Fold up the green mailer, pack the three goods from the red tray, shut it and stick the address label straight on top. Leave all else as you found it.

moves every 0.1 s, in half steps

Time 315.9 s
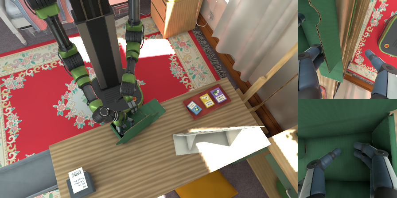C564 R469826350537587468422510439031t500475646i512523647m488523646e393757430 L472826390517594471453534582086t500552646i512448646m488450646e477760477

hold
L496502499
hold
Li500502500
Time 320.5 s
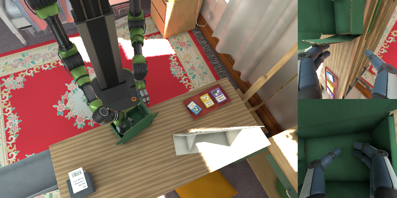C564 R469826350537587468422510439031t500475646i512523647m488523647e393757430 L492813395522575437465566567084t500551646i512450646m488450646e479763504

L495492478505522470500t500484499i500512500m500513500
L500496484498518473500t500475497i500519499m500520499
L501500486495518476500t500479496i500519498m500518498
L501500486493518476500t500507500i500497500m500496500
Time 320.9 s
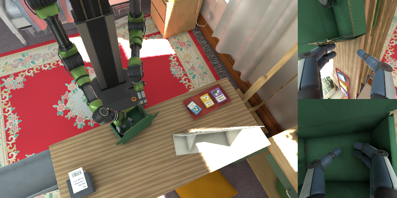C564 R469826350537587468422510439031t500475646i512523647m488523647e393757430 L492812391526572435484569570044t500528643i512467646m488469645e479763501

L501500486495518476500t500512502i500493501m500492501
L501498486493518476500i500490501
L500498484493520480500t500501501i500497501m500500501
L500500484492522484500m500502500
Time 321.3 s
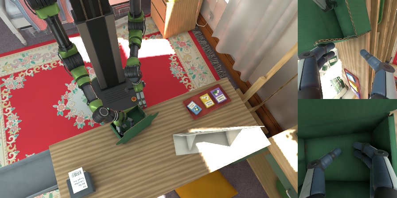C564 R469826350537587468422510439031t500475646i512523647m488523647e393757430 L492811389528566430501573569061t500540645i512462646m488462647e479763502

L499502479491526486500t500499500i500499500m500501500
L495504476490530489500t500494499i500504499m500505499
L494504474491532494500t500487498i500510499m500510499
L490504471490534498500t500478495i500515498m500517497
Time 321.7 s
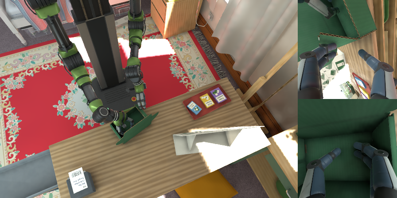C564 R469826350537587468422510439031t500475646i512523647m488523647e393757430 L492811385520560423517576563049t500533645i512468645m488467646e479763503

L490504475492532498500t500476493i500519496m500520496
L494506484494522499500t500506502i500498501m500497501
L496506493i500492502
Li500487504
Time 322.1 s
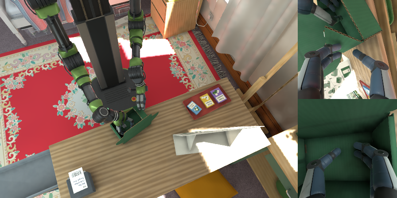C564 R469826350537587468422510439031t500475646i512523647m488523647e393757430 L491811382509557418526578557034t500526644i512475645m488474646e479763504

L497502497i500489503
Li500492502
Lt500499500i500496501m500500501
Rm500506502 L498506491512518495500t500499500
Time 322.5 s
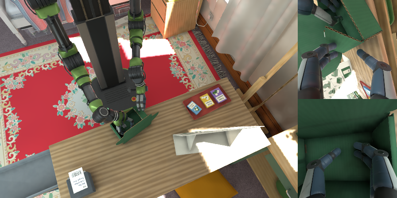C564 R469826350537587468422510439031t500475646i512523647m488523647e393757430 L491811382509557418526578557047t500532645i512466648m488469647e479763504

L500510484525542490500t500498500i500501500m500502500
L502514474534562486500t500497500i500503499m500503499
L501516469541568483500t500493498i500508498m500506498
L501518471543562482500t500488497i500512497m500509498
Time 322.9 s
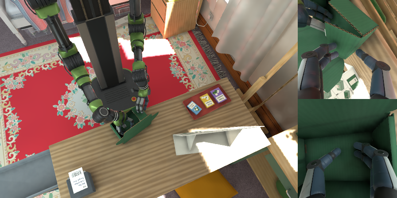C564 R469826350537587468422510439031t500475646i512523647m488523646e393757430 L491813379491569428548567558041t500528645i512467647m488472646e480762495

L498520475548554481500t500489497i500513497m500509498
L499524479548542479500t500504501i500503500m500498501
L496526483546530478500t500506503m500497502
L495528486540518481500t500501501i500500501m500499501
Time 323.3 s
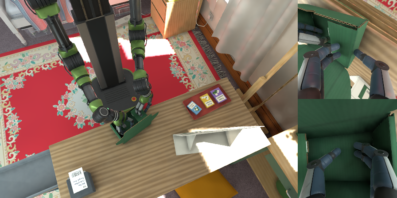C564 R469826350537587468422510439031t500475646i512523647m488524646e393757430 L491817376483587453570544556034t500526645i512473646m488476646e481760478

L498526493533510483500t500495499i500502500m500504499
L499524498530506487500m500504499
Rm500506503 L500526498528504484500i500504499
L499532498537504476500
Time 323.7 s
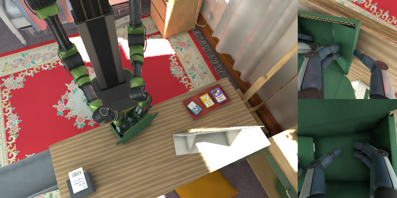C564 R469826350537587468422510439031t500475646i512523647m488523646e393757430 L491820375489595471576527559030t500522644i512474646m488477646e480756467

L497534495545502466500i500502500m500503500
L499526498538502470500
L500514500522500485500t500498500
L503506505504500499500t500497500i500502500m500503500
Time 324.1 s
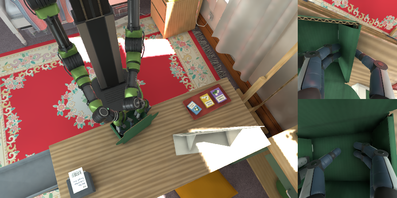C564 R469826350537587468422511439030t500475646i512523647m488522646e393757430 L492825375503600492579503561027t500521644i512476646m488478646e478750453

L505502505496500507500i500502500m500504500
L505500505492500508500t500497500i500503500
Rm500507503 L505500505492500508500t500496499i500504499m500506498
L503500503494500507500t500495499i500505499m500508498
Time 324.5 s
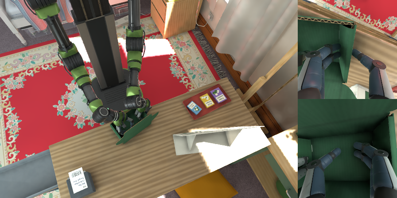C564 R469826350537587468422510439031t500475646i512523647m488523647e393757430 L492824376499599489579508561023t500517644i512477646m488478646e479752456

Lt500495499i500506499m500509498
L500502500t500496499i500507499m500509498
Lt500495498i500508498m500510497
Lt500493498i500508498m500511497
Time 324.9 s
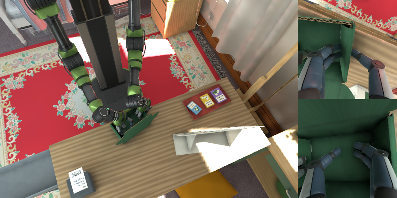C564 R469826350537587468422511439030t500475646i512523647m488523647e393757430 L493824376497599487579510561018t500515643i512479646m488480646e479752457

R498502500500500500500 L498502500t500492497i500508498m500511497
Rm500508502 Lt500492497i500509498m500512497
Lt500491496i500510497m500513496
Lt500490496
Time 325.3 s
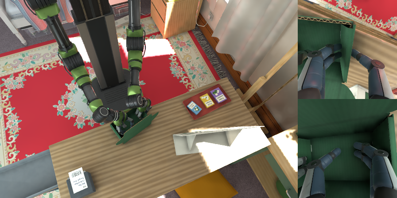C564 R469826350536587468422510438031t500475646i512523647m488525648e393758430 L493824376497599487579510561017t500514643i512480646m488481646e479752457

Rm500506501 Lt500489496i500511497m500514496
R496510501500500498500 L500502502m500514495
R495520503503500497500m500504501 L501502502t500488495i500512496m500515495
R495524505505500497500 L503502503498498500500
Lt500486494i500513495m500516494
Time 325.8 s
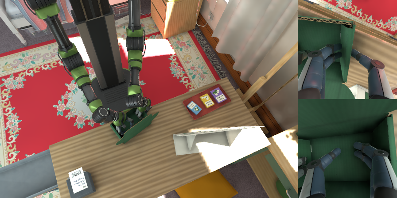C564 R469826350538587468422511439031t500475646i512523647m488524646e393757430 L493824376497599487579510561017t500514643i512480646m488481646e479752458

Rm500505502
Lt500485493i500514495m500518494
hold
Lt500484492i500515494m500519493
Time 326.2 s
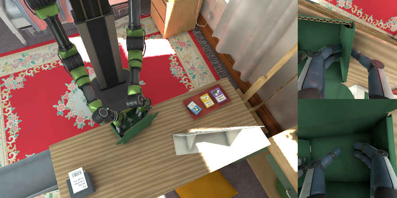C564 R469826350537587469422511439030t500475646i512523647m488523646e393757429 L493824376497599487578511561016t500514643i512480646m488481647e480752458

Rm500506503 L500500500
L502496500495500505500t500482492i500517494m500520492
L503492503489500512500
Rm500506504 L503488503486500517500
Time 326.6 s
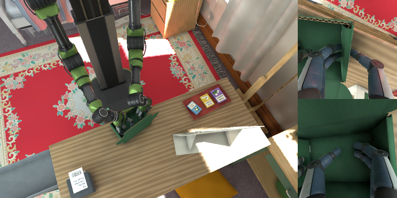C564 R469826350537587469422511439030t500475646i512523647m488523645e393757429 L493824377493598483578516561014t500512643i512481646m488482646e480753460

L503486505485498519500
L501488502489498514500t500482491i500517493m500521491
L500492500492500508500
Rm500507504
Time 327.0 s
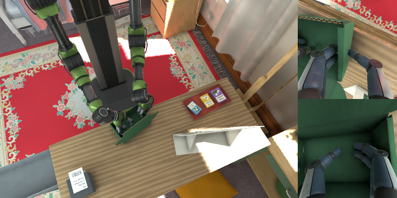C564 R469826350537587468422511439030t500475646i512523647m488522646e393757429 L493822377486596478576525560004t500509642i512487644m488487645e482756465

hold
R496524507
hold
Rm500508505
hold
Rm500509505 L497502497503498497500
Rm500509504 L495506497508498492500
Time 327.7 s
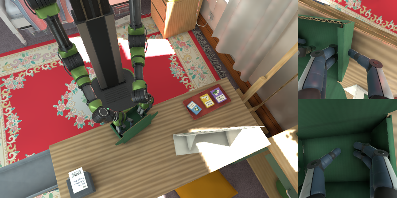C564 R469825350537587468422511439030t500475646i512523647m488522647e393757429 L493823377486597478576524560004t500509642i512488644m488488645e482756465

L493508496512498484500
Rm500509504 L493510496515498481500t500484492i500511496m500516494
Rm500509504 L491508496515500481500
L491508496515500481500
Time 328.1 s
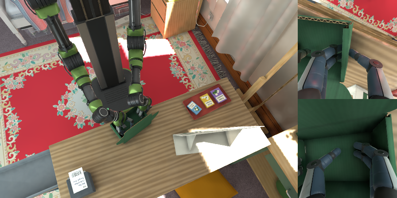C564 R469826350537587469422511439030t500475646i512523647m488522647e393757429 L493824377496599486577512562004t500510642i512489644m488489645e480753460

Rm500510503 L493508494515500479500
L493510494515500479500
L493512496514500483500
hold
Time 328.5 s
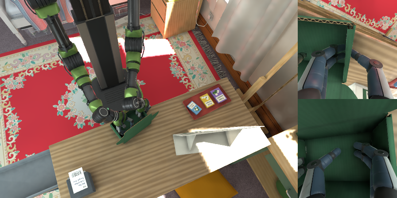C564 R469826350537587468422511438031t500475646i512523647m488523647e393757429 L493825377507600494578498563004t500510643i512489644m488490645e478750453

Lt500481490i500508497m500513494
hold
Rm500509503
hold
Lt500484492i500506498m500511496
L496512499502500499500t500488495i500502500m500507498
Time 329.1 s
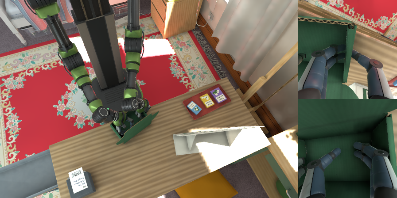C564 R469826350537587469422511439031t500475646i512523647m488523647e393757429 L493825377508600495578497562004t500511643i512490644m488490644e477749452

L496516499503500497500t500491497i500499501m500504499
L498518500503500495500t500493497i500498501m500503499
L498518500503500495500t500494498i500498501m500502500
Lt500496499i500498501m500501500
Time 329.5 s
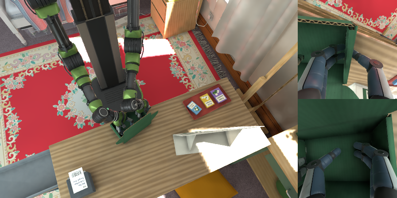C564 R469826350537587469422511439031t500475646i512523647m488523647e393757429 L493826377510599496578494562006t500511643i512487645m488489645e477748450

Rm500509503 L496512499502500499500t500497499i500498501
Li500501500
Li500501499m500501500
hold
hold
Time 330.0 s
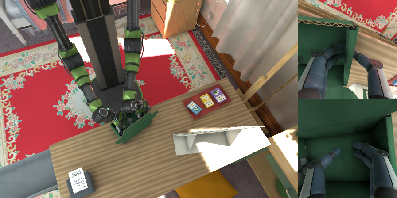C564 R469826350537587469422511439030t500475646i512523647m488523646e393757429 L493826377511599497578493562007t500511643i512487645m488488645e477748450

R496502509505498497500 L498504501498500501500t500493497i500502499m500503499
R497480512506498493500 L498502501496500501500t500491496i500504499m500505498
R496446509511498488500 L498502501491500502500
R493412502512500482500m500505501 L497500503491500502500t500492497m500506498
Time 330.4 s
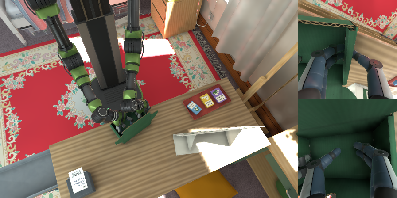C564 R469823351540587472423515438034t500475646i512523647m488530649e392758431 L493826377510599495578495562006t500510642i512487645m488487646e477749452

R492388500516500477500m500495498 L497498505489500502500t500496499i500502500m500504499
R484386496515496479500t500496500i500504500m500497497 L500498502491500502500
R462414487496482493500i500505500 L515500497494506501500i500503499
R436448476473466510500t500496500 L533502489498512501500i500504499
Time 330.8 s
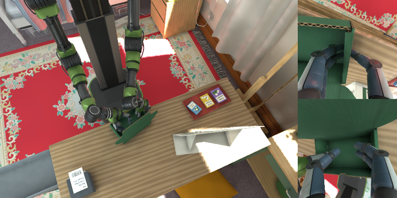C564 R467804351549584478427527438037t500473646i512526647m488527647e390758431 L493826377509599490579500562006t500510643i512486645m488487646e477751456

R416476474456454520500 L547502484498516500500m500506499
R407486476449450525500 L549502483498518500500
R404488487448456527500 L549500483498518500500t500495499m500506498
R403488503451464525500 L549500483500518500500
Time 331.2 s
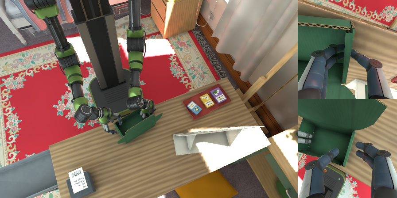C564 R452800346546583468445499417040t500471646i512528647m488528647e387759431 L502826374507599488584500554006t500510643i512487645m488487647e480751455

R399488525456476522500 L551500483500518498500
R397488543459486517500 L551502483500518498500t500494498i500505499m500506498
R395488559462494514500 L551502483500518498500
R400486565464500512500 L547500483498518500500
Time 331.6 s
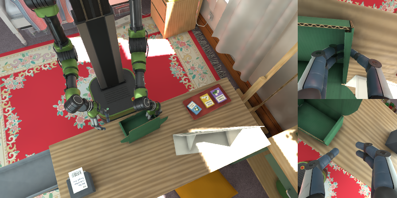C564 R435798352542577453456472415040t500471646i512528647m488528647e381762446 L511826371506599488589500545006t500510644i512487646m488487647e483750454

R429490549475502509500 L534500488498514500500
R462496528
Li500506498m500507498
hold
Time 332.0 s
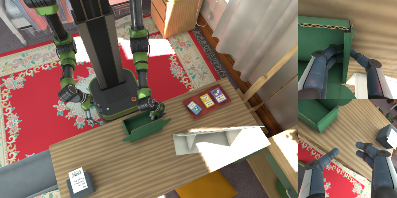C564 R427796358539573444456461419040t500471646i512528647m488528647e377763458 L515826370505599487592500539006t500510644i512487646m488487647e485750453

hold
hold
hold
hold
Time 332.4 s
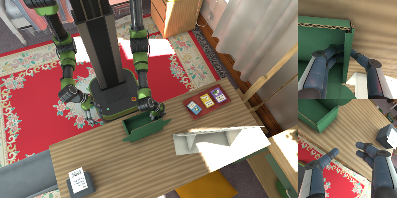C564 R427796357539573444456461419040t500471646i512528647m488528647e377763458 L515826369505599487592500539006t500510644i512487646m488488647e485750453

L497500503
hold
hold
hold
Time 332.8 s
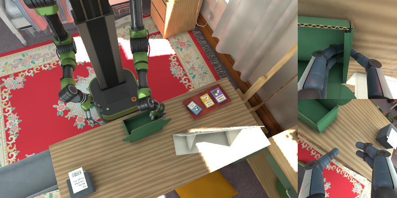C564 R427796357539573444456461419040t500471646i512528647m488528647e377763458 L515825370505599487592500539007t500510644i512487646m488487647e485750453

Lt500495498i500504498m500505498
Lt500498499i500502499m500502499
Lt500501500i500499500m500499500
Lt500502500i500498500m500498500
Lt500503500i500497500m500497500
Lt500504500i500496500m500496500
Lt500509501i500492501m500492500
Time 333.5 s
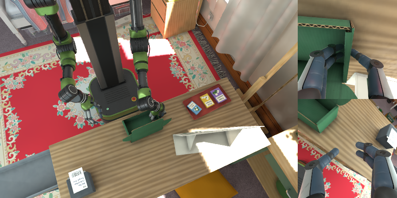C564 R427796357539573444456461419040t500471646i512528647m488528647e377763458 L515825370505599487592500539014t500514644i512483646m488484647e485750454

Lt500509501i500495500m500493499
Li500496500
hold
L498496501t500505500i500496500m500496500
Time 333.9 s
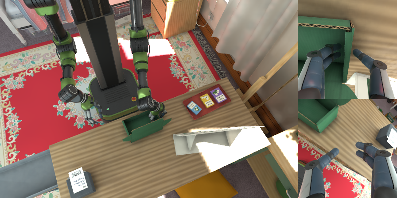C564 R427796357539573444456461419040t500471646i512528647m488528647e377763458 L515825370505599487592500539028t500522645i512478646m488478646e485750454

L498464501497498497500t500513500i500488500m500489500
L500430502493498496500t500520500i500480500m500481500
L510410509491496496500t500520500i500480500m500480500
L530416522m500486500
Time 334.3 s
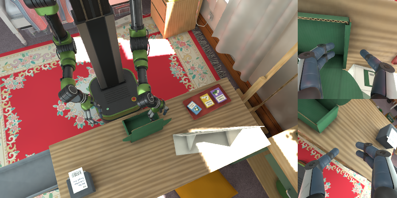C564 R427796357539573444456461419040t500471646i512528647m488528647e377763458 L516814370507598483591500540067t500543645i512459647m488459647e484752457

L563440540i500493500
L595466558500498500500
L622488574504496501500
L637500582504496501500
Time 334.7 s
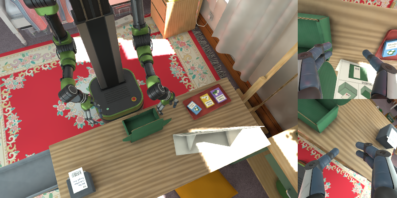C564 R427796357539573444456461419040t500471646i512528647m488528647e377763458 L532808380507598484591500542075t500546645i512455647m488455647e488755465

L644506588506496501500
L645508590506498501500
L645508590506498501500
L646506588506498501500
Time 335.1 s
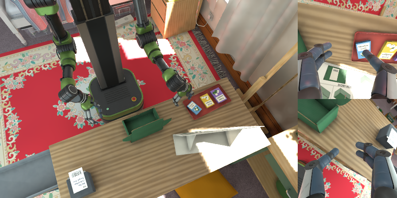C564 R427796357539573444456461419040t500471646i512528647m488528647e377763458 L557809395505599487590501543075t500546645i512455647m488455647e495756470

L646508588506496501500
L647506589506496499500
L647508589506496499500
L647508589506498499500
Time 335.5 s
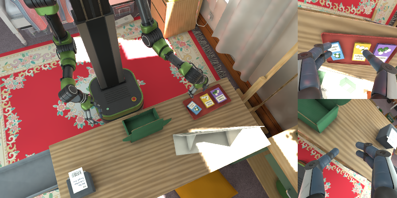C564 R427796357539573444456461419040t500471646i512528647m488528647e377763458 L582811410504599490589501545075t500546645i512455647m488455647e504755472

L646506588506498501500
L638506584506498501500
L597504560
L550502532502498499500
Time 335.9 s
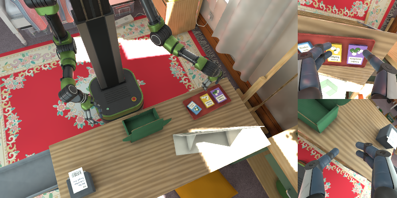C564 R427796358539573444456461419040t500471646i512528647m488528647e377763458 L603812423502600493589501546075t500546645i512455647m488455647e516750471

hold
L500498502
hold
hold
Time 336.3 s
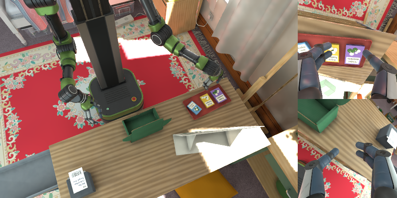C564 R427796357539573444456461419040t500471646i512528647m488528647e377763458 L604812423503600493589500546075t500546645i512455647m488455647e517750471

B504502500
B514508500
B526515500
B534520500
